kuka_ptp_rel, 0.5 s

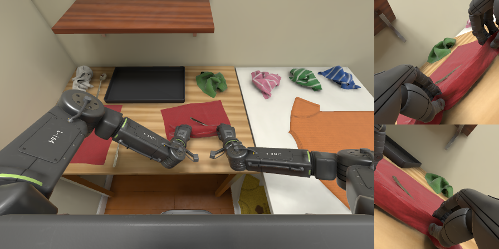R joints 43 46 -96 106 -28 -61 111, 482 -145 869, 42 9 -90, 91 0 42, 0, tips 14 39 101, 17 48 105, 4 49 103, -11 46 102, -24 48 92. L joints 71 14 -132 99 -10 -71 128, 475 -7 869, 37 -14 -92, -90 20 -40, 0, tips 14 -39 101, 17 -49 105, 3 -45 103, -10 -44 102, -23 -46 92. Torso joints 846. Base. Head 0 57. Camera 124 -1 1502, 54 0 -84, 0 -100 0

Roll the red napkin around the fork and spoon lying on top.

R: SET_thumb({thumb_x 0.0, thumb_y 1.1, thumb_z -0.3})
R: SET_index({index_x 0.3, index_y -1.1, index_z -0.1})
R: SET_middle({middle_x -0.1, middle_y -1.2, middle_z 0.4})
R: SET_ring({ring_x -0.1, ring_y -1.2, ring_z -0.6})
R: SET_little({little_x -0.1, little_y -1.2, little_z 0.0})
L: SET_thumb({thumb_x 0.3, thumb_y -2.3, thumb_z 0.1})
L: SET_index({index_x 0.3, index_y 2.5, index_z -0.1})
L: SET_middle({middle_x 0.4, middle_y 2.4, middle_z -0.2})
L: SET_ring({ring_x 0.0, ring_y 1.7, ring_z 0.0})
L: SET_little({little_x -0.2, little_y 2.2, little_z 0.0})
